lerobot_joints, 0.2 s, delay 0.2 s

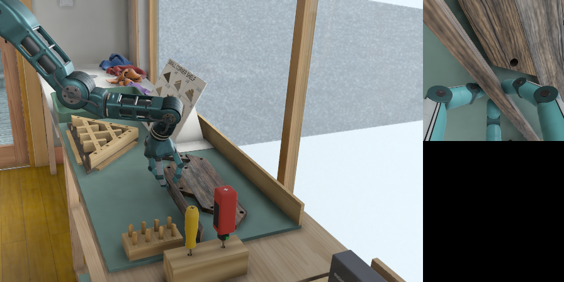R joints 25 31 56 19 -108 37, 504 -171 62, 15 -15 -98, 47 -86 20, 19, tips 0 -17 151, 18 10 152, -14 8 151. Torso joints 810. Base. Camera 99 -1331 725, 39 83 -39, 91 -41 4
{"j1.pos": 25.0, "j2.pos": 31.3, "j3.pos": 55.7, "j4.pos": 19.5, "j5.pos": -108.3, "j6.pos": 37.3, "grip.pos": 13, "thumb_x.pos": 0.0, "thumb_y.pos": -17.0, "thumb_z.pos": 150.6, "index_x.pos": 17.5, "index_y.pos": 10.1, "index_z.pos": 152.0, "middle_x.pos": -14.0, "middle_y.pos": 8.1, "middle_z.pos": 151.4, "t1.pos": 809.5, "forward.pos": 0.0, "left.pos": 0.0, "turn_left.pos": 0.0}

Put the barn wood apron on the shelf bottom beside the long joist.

{"j1.pos": 12.9, "j2.pos": 17.6, "j3.pos": 83.3, "j4.pos": 24.8, "j5.pos": -112.2, "j6.pos": 55.9, "grip.pos": 3, "thumb_x.pos": 0.0, "thumb_y.pos": -11.0, "thumb_z.pos": 147.6, "index_x.pos": 4.5, "index_y.pos": 2.1, "index_z.pos": 145.0, "middle_x.pos": -3.8, "middle_y.pos": 2.0, "middle_z.pos": 145.3, "t1.pos": 809.6, "forward.pos": 0.0, "left.pos": 0.0, "turn_left.pos": 0.0}
